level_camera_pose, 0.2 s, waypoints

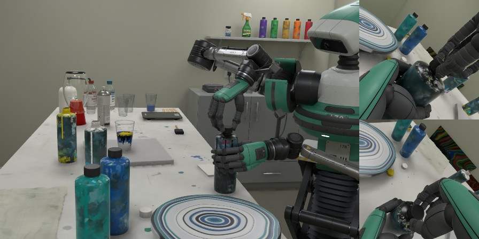R 146 236 1054, 0 100 -1, -90 0 -43, 25, tips 14 28 124, 21 68 126, 4 67 125, -12 63 122, -28 65 110. L 124 313 1067, -89 17 41, 42 -1 91, 39, tips 16 -19 123, 21 -72 124, 4 -72 124, -12 -76 121, -28 -82 109. Camera 433, 1 20 98, 100 -3 0
R536559514500600499410500457025t500500500i500500500m500500500r500500500l500500500 L531578517411517541542499591039t500500500i500500500m500500500r500500500l500500500

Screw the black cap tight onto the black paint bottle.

R536559513499600500406499534010t502512497i500492498m500497500l500501500 L531579517410517541541500591024t499465491i499519496m500508498r501508499l500505501
